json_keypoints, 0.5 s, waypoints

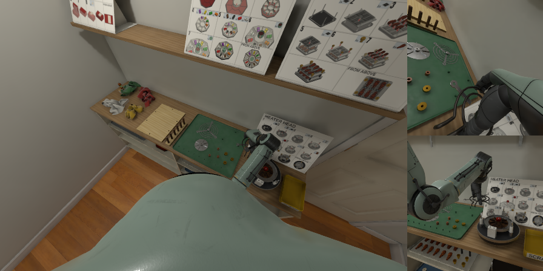R 526 -352 1033, 2 -12 -99, 100 5 2, 107, tips 19 -9 149, 27 116 150, 6 119 150, -16 116 146. Base. Camera 101 -7 1807, 56 -5 -83, -10 -100 0
{"arm": {"points": [523.6, -337.4, 1151.7, 462.6, -355.4, 1031.7, 589.8, -349.0, 1033.6], "thumb": [19.2, -9.1, 148.6], "index": [27.4, 115.8, 150.3], "middle": [5.5, 118.8, 150.2], "ring": [-16.3, 116.3, 146.0]}, "base": [0.0, 0.0, 0.000]}

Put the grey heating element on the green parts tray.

{"arm": {"points": [617.0, -293.2, 1113.4, 564.5, -311.8, 993.4, 675.8, -303.4, 995.3], "thumb": [18.2, 13.9, 151.6], "index": [26.9, 102.0, 152.1], "middle": [5.9, 111.4, 150.3], "ring": [-15.5, 111.8, 146.6]}, "base": [0.2, 0.1, 0.001]}
